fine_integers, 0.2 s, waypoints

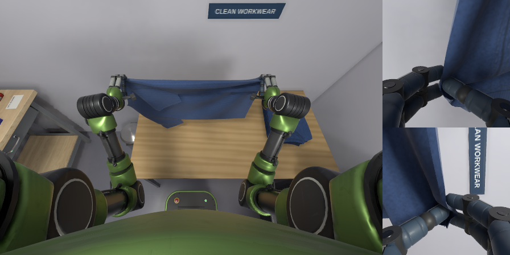R 593 -316 512, 99 0 -14, 14 0 99, 0, tips 0 -5 141, 12 7 144, -12 8 145. L 590 300 513, 99 0 -14, -14 0 -99, 0, tips 0 4 140, 12 -9 146, -12 -9 145. Base. Head 0 62. Camera 98 0 1003, 47 0 -88, 0 -100 0
59308,-31632,51196,13083,13095,11411,0,0,-524,14138,1152,699,14439,-1152,814,14480,58976,29971,51269,-13165,13095,-11391,0,0,449,14020,1152,-881,14572,-1151,-887,14502,0,0,0,2,10833

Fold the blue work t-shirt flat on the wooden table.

57431,-31736,51766,12836,12848,11586,0,0,1701,12683,1151,-1305,13398,-1151,-1310,13340,57199,29966,51751,-12853,12784,-11612,0,0,-1672,12639,1152,1233,13399,-1151,1301,13309,0,-2,2,-12,10827
